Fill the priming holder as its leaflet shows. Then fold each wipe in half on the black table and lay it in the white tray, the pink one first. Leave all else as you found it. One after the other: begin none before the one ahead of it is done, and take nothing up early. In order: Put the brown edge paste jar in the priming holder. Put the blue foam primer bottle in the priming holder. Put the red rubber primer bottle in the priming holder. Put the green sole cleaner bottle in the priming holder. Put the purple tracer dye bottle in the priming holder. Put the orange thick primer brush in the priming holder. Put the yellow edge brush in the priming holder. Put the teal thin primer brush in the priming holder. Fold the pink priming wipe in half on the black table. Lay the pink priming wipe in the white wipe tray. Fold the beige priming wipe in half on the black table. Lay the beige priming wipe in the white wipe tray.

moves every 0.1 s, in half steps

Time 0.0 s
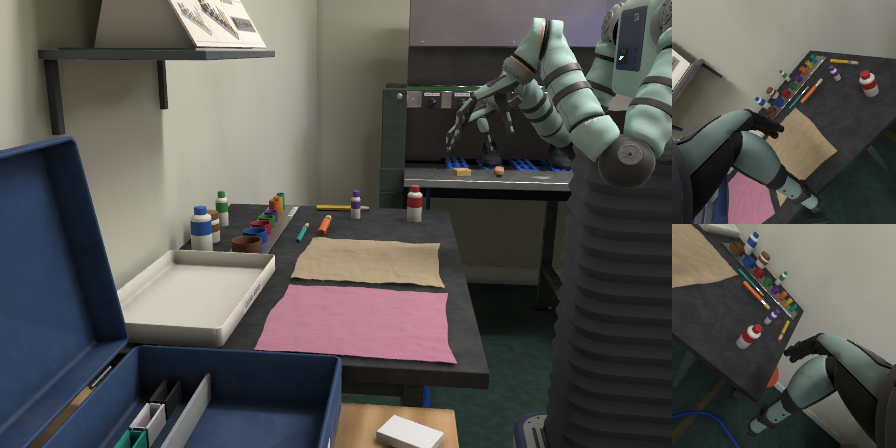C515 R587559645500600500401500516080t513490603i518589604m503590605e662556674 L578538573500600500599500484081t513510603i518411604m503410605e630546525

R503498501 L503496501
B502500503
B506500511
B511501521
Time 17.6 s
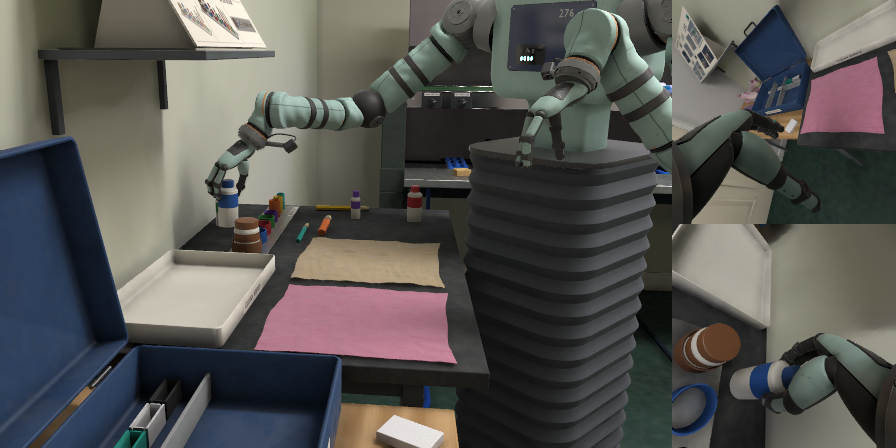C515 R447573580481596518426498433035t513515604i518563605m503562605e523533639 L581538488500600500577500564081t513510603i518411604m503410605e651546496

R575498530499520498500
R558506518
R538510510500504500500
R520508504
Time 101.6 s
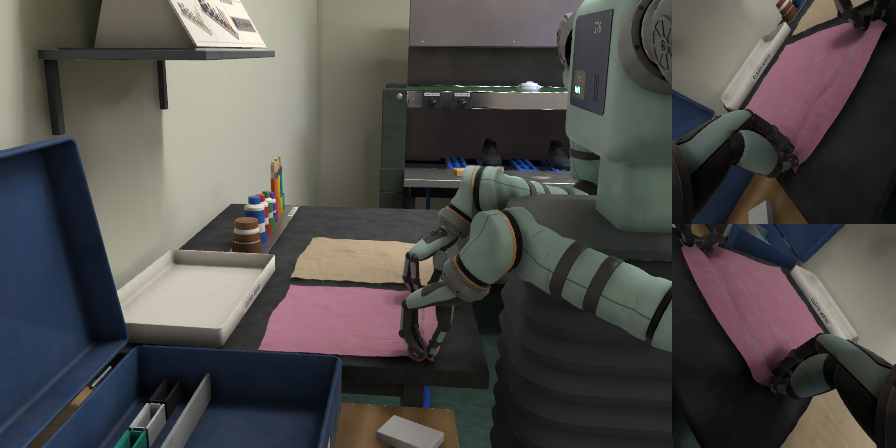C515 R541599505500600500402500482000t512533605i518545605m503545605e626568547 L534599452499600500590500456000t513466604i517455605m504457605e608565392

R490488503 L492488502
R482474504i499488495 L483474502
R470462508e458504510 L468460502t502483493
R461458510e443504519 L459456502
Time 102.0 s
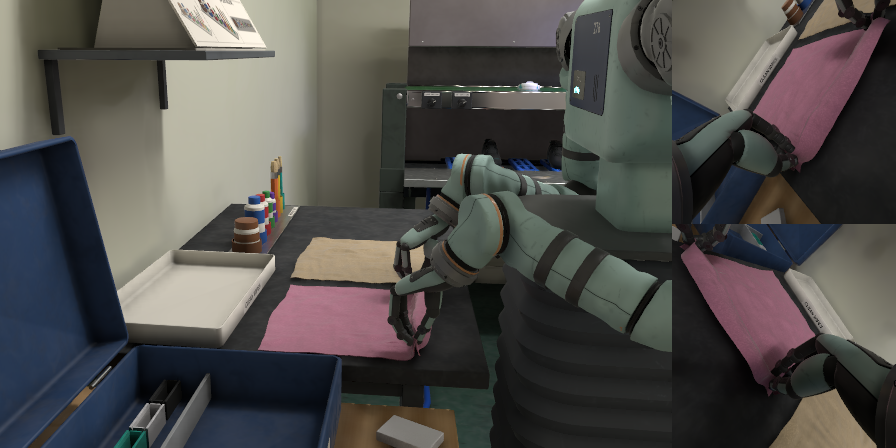C515 R536594506500600500402500482000t513534605i520544605m503545605e621569547 L529593452500600500590500457000t513465604i517455605m503458605e604566394

R462462510t502520491i497489495e444502517 L462462503
R473470504e455498518 L472470502i499511496
R487482502e473498513 L487482500
Re492498506
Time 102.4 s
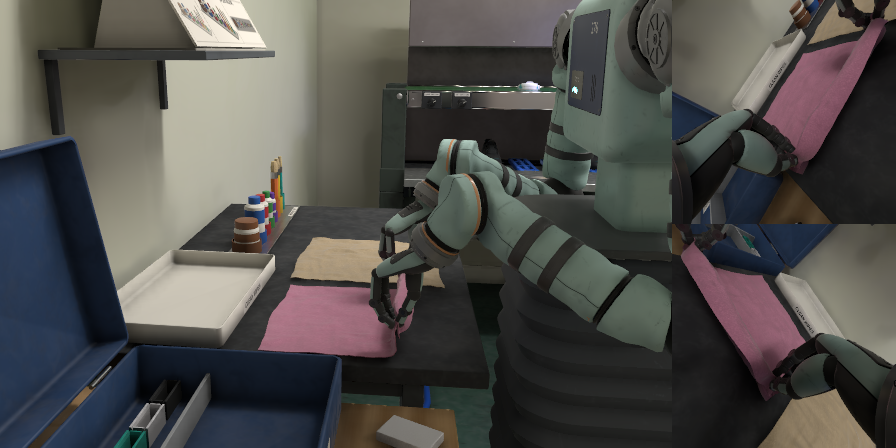C515 R531589507500600500402500482000t512534605i518545605m503545605e612569550 L523589453500600500590500456000t513465604i517455605m503458605e598567397

hold
Li500511495m500507497
hold
hold
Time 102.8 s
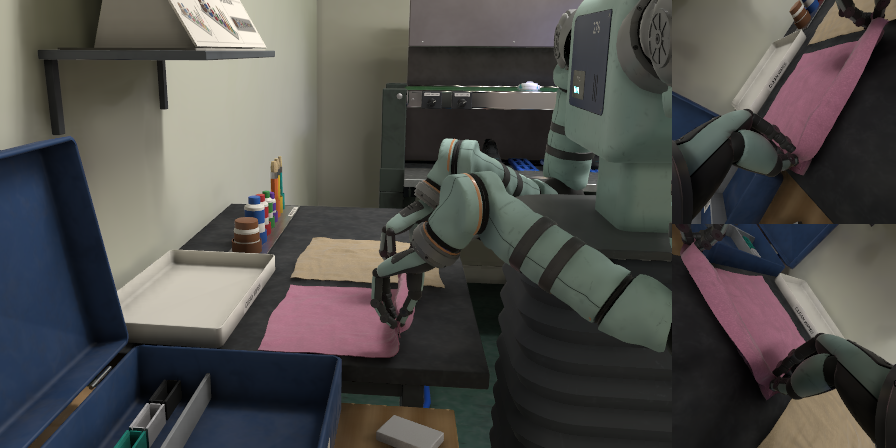C515 R531589507500600500402500482000t512534605i518545605m503545605e611569550 L524588453500600500590500456000t513465604i518455605m502460604e598567397

Lt502482492
Li498511495
R499496503 L497496499
R487486504 L487486500
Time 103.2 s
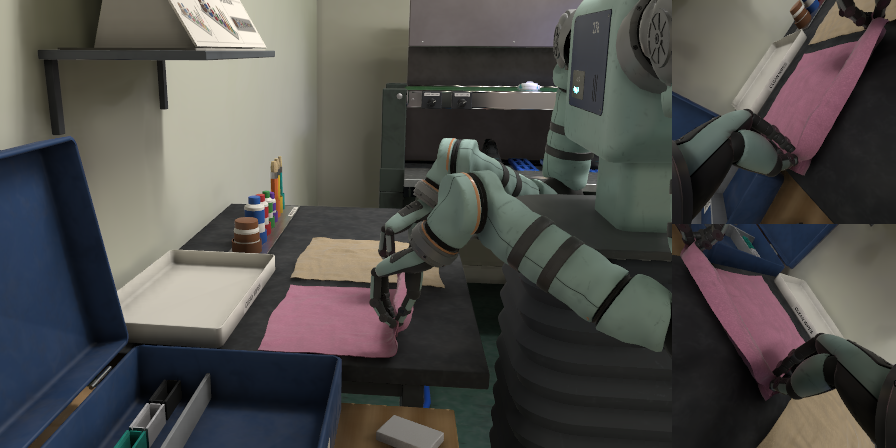C515 R530588507500600500402500482000t512534605i518545605m503545605e611569550 L523588453500600500590500456000t513465604i517455605m502460604e597567397

R470474508 L471474501
R450466511e443496501 L450466502i500512495
R435466512e420488519 L435466503
R423482516e418484520 L425482506
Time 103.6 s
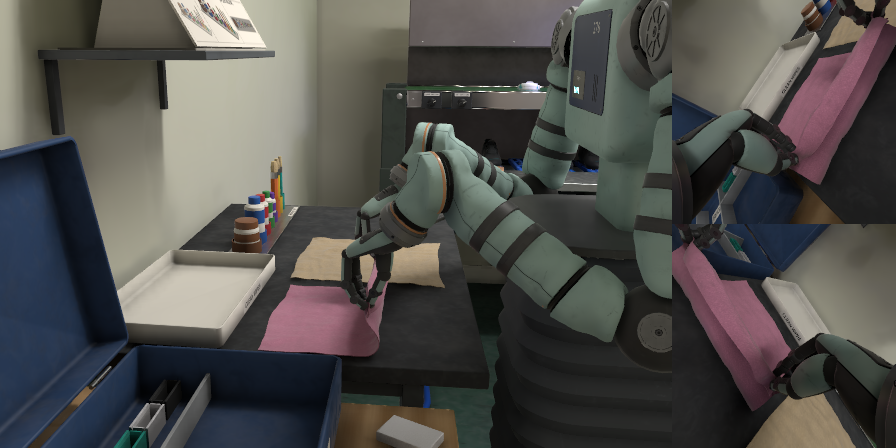C515 R518582509500600500402500482000t512534605i518545605m503545605e599567551 L511582454500600500590500456000t514465604i519455605m502460604e586567401

R418502515 L419502508
R424518513 L424520508
R434530510 L434532506
R449534509 L450534502
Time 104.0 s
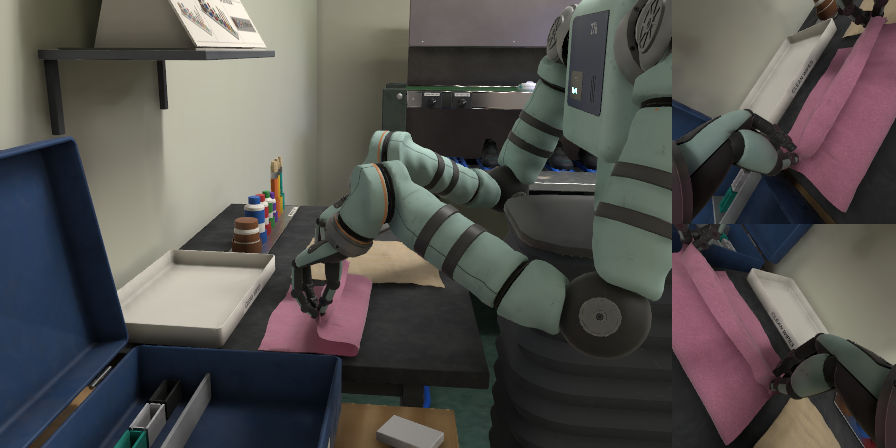C515 R502587511501600500402501482000t512534605i518545605m503545605e586564553 L495587456500600500590500456000t514464604i520454605m502461604e573565404

R461534510 L462532501
R469534509 L467532501
R470532508 L470532502
R474530506 L474528502
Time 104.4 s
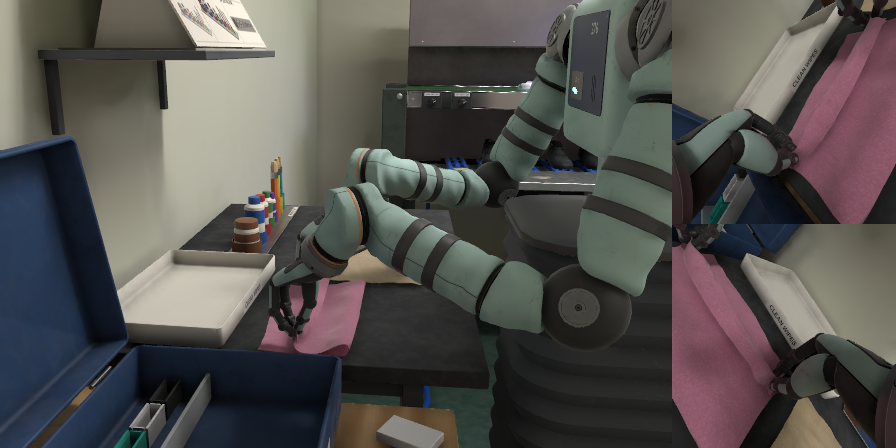C515 R494594512500600500402500482000t512534605i518545605m503545605e581562553 L487594457500600500590500456000t514464604i520454605m502461604e568564405

R480522505 L479522499
R491512504 L490512498
hold
hold
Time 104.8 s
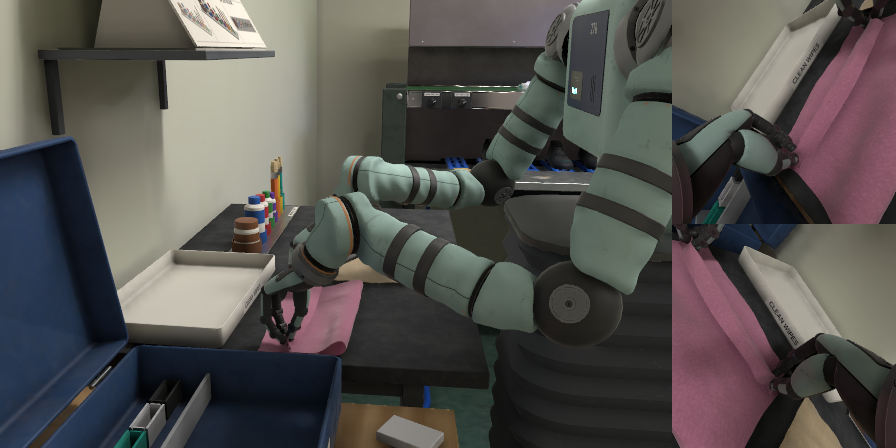C515 R492597512500600500402500482000t512534605i518545605m503545605e579561553 L485597457500600500590500456000t514464604i520454605m502461604e566563405

hold
R499500503t503519492 L498500496t501484493
R496500502t502510496i499496498m501500499 L496500497t500493497i498504498m501497500
R500498500500498504500t501494499i500509500m501510500 L501498497503498505500t499508500i499492500m501486501
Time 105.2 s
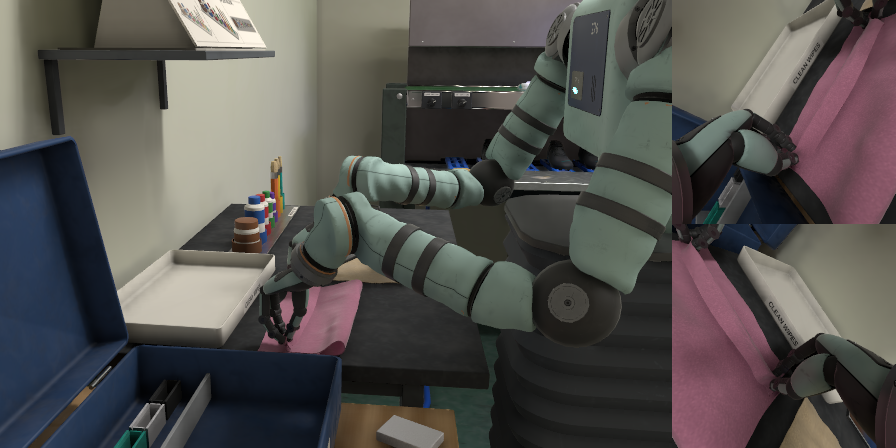C515 R491597512500600500402500482000t512534604i518545605m503547605e578561553 L485597457499600501590501457000t514464604i519453605m503459604e565563405

R507498501499498512500t501484500i500515500m501511500 L506498499505498511500t499518501i499485500m500479501
R515496499496500520500t500481500i500516500m500513500 L513496498506500517500t498520501i499485500m501482501
R519496497494500525500t500487500m500509500 L519494497510500524500t499513500i499490500
R521496497494500529500i500504500 L521494498513500527500t500505500i499497500
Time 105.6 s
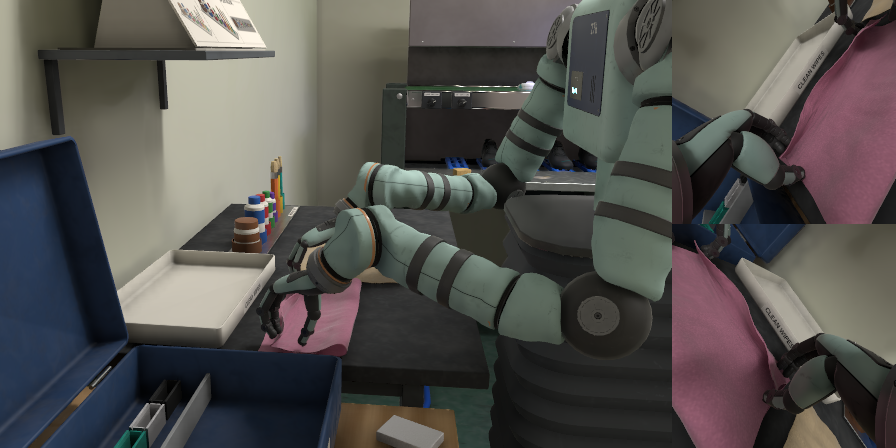C515 R493596512484599497403483482031t513518604i518562605m503561605e585563555 L487596457485599507589517458031t513483604i518438605m504439605e572565402

R519496497495500531500t500499500 L520496499513500527500t500501500m500499500
R514496497494500529500 L514498497513500527500
R508500498495498527500 L508500498512500525500
R498500501496498520500 L498500501510500520500
